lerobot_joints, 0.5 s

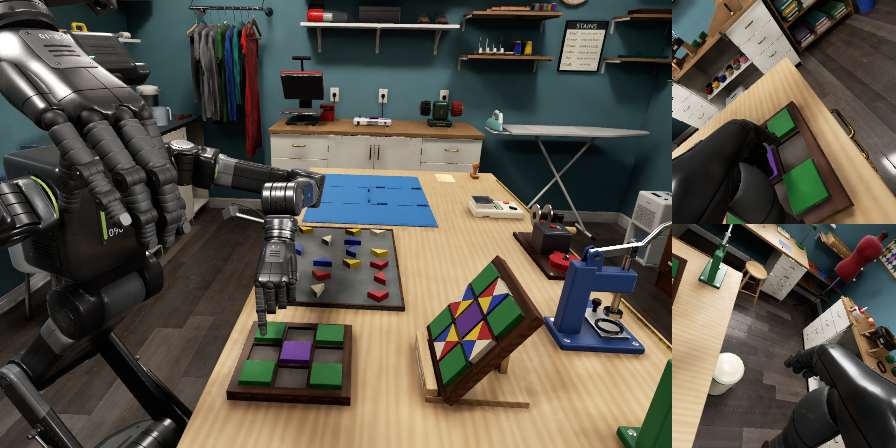R joints 126 45 -76 55 -99 97 -171, 556 -398 417, 0 0 -100, 100 0 0, 96, tips 15 -12 123, 21 106 124, 4 106 125, -13 107 122, -28 104 102. L joints 80 29 -73 106 77 -66 7, 443 -19 71, 0 0 -100, -38 92 1, 71, tips 15 11 123, 15 -106 124, 6 -44 77, -10 -41 66, -21 -39 59. Torso joints 268. Camera 854 -631 540, -38 85 -36, 91 41 2
{"right_j1.pos": 126.4, "right_j2.pos": 44.8, "right_j3.pos": -76.1, "right_j4.pos": 55.0, "right_j5.pos": -98.8, "right_j6.pos": 97.2, "right_j7.pos": -170.7, "right_grip.pos": 100, "right_thumb_x.pos": 14.9, "right_thumb_y.pos": -12.0, "right_thumb_z.pos": 123.1, "right_index_x.pos": 21.1, "right_index_y.pos": 105.6, "right_index_z.pos": 124.2, "right_middle_x.pos": 3.9, "right_middle_y.pos": 106.3, "right_middle_z.pos": 125.3, "right_ring_x.pos": -12.5, "right_ring_y.pos": 106.7, "right_ring_z.pos": 121.6, "right_little_x.pos": -28.2, "right_little_y.pos": 104.3, "right_little_z.pos": 102.2, "left_j1.pos": 79.9, "left_j2.pos": 28.6, "left_j3.pos": -73.1, "left_j4.pos": 105.9, "left_j5.pos": 76.5, "left_j6.pos": -66.4, "left_j7.pos": 7.4, "left_grip.pos": 74, "left_thumb_x.pos": 14.9, "left_thumb_y.pos": 11.3, "left_thumb_z.pos": 123.0, "left_index_x.pos": 15.4, "left_index_y.pos": -105.6, "left_index_z.pos": 123.7, "left_middle_x.pos": 5.7, "left_middle_y.pos": -43.8, "left_middle_z.pos": 77.4, "left_ring_x.pos": -10.2, "left_ring_y.pos": -40.7, "left_ring_z.pos": 65.8, "left_little_x.pos": -21.2, "left_little_y.pos": -39.2, "left_little_z.pos": 59.5, "t1.pos": 268.4}

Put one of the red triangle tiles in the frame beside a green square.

{"right_j1.pos": 126.4, "right_j2.pos": 44.8, "right_j3.pos": -76.1, "right_j4.pos": 55.0, "right_j5.pos": -98.8, "right_j6.pos": 97.2, "right_j7.pos": -170.7, "right_grip.pos": 100, "right_thumb_x.pos": 14.9, "right_thumb_y.pos": -12.0, "right_thumb_z.pos": 123.1, "right_index_x.pos": 21.1, "right_index_y.pos": 105.6, "right_index_z.pos": 124.3, "right_middle_x.pos": 3.9, "right_middle_y.pos": 106.3, "right_middle_z.pos": 125.3, "right_ring_x.pos": -12.6, "right_ring_y.pos": 106.7, "right_ring_z.pos": 121.6, "right_little_x.pos": -28.2, "right_little_y.pos": 104.3, "right_little_z.pos": 102.2, "left_j1.pos": 79.5, "left_j2.pos": 30.4, "left_j3.pos": -72.4, "left_j4.pos": 105.0, "left_j5.pos": 78.0, "left_j6.pos": -66.1, "left_j7.pos": 4.8, "left_grip.pos": 60, "left_thumb_x.pos": 15.2, "left_thumb_y.pos": -1.1, "left_thumb_z.pos": 124.4, "left_index_x.pos": 15.3, "left_index_y.pos": -97.8, "left_index_z.pos": 125.6, "left_middle_x.pos": 5.7, "left_middle_y.pos": -44.0, "left_middle_z.pos": 73.9, "left_ring_x.pos": -10.3, "left_ring_y.pos": -40.9, "left_ring_z.pos": 65.6, "left_little_x.pos": -21.6, "left_little_y.pos": -39.3, "left_little_z.pos": 59.3, "t1.pos": 268.4}
